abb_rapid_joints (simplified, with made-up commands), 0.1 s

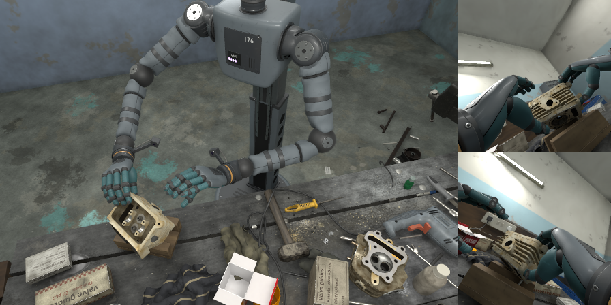R joints 51 34 -72 62 -147 -35 -143, 613 -58 122, 58 69 -43, 38 24 89, 52, tips 15 11 124, 21 83 126, 4 74 125, -13 81 122, -28 79 109. L joints 19 28 -48 94 -105 -35 133, 544 48 132, 91 -31 -27, -25 10 -96, 90, tips 15 6 124, 21 -100 125, 4 -99 125, -12 -100 122, -28 -100 105. Torso joints 769. Camera 840 424 823, -54 -37 -76, -53 85 -4
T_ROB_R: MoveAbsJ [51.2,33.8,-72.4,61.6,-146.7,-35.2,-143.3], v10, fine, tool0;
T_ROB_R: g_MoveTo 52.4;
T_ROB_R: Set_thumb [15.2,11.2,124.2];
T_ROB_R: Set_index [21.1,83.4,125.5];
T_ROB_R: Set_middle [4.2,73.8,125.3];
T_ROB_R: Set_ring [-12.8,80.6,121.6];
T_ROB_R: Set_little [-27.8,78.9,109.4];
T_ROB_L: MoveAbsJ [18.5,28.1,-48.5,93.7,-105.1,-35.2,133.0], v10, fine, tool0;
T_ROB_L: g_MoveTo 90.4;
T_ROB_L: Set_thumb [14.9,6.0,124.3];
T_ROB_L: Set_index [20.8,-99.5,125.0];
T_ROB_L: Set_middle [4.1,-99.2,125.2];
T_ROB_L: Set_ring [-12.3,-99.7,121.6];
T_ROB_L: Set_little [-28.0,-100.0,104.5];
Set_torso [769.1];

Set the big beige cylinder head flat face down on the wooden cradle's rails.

T_ROB_R: MoveAbsJ [50.2,33.5,-71.2,61.5,-146.4,-36.0,-145.1], v60, fine, tool0;
T_ROB_R: g_MoveTo 37.4;
T_ROB_R: Set_thumb [20.5,43.1,118.0];
T_ROB_R: Set_index [21.5,74.0,125.3];
T_ROB_R: Set_middle [3.0,70.9,124.3];
T_ROB_R: Set_ring [-11.8,76.7,120.8];
T_ROB_R: Set_little [-27.7,79.1,109.4];
T_ROB_L: MoveAbsJ [18.6,28.1,-48.5,93.6,-105.2,-35.2,133.1], v10, fine, tool0;
T_ROB_L: Set_thumb [15.3,6.0,124.8];
T_ROB_L: Set_index [20.7,-99.2,125.2];
T_ROB_L: Set_middle [4.1,-99.8,125.2];
T_ROB_L: Set_ring [-12.3,-99.9,121.6];
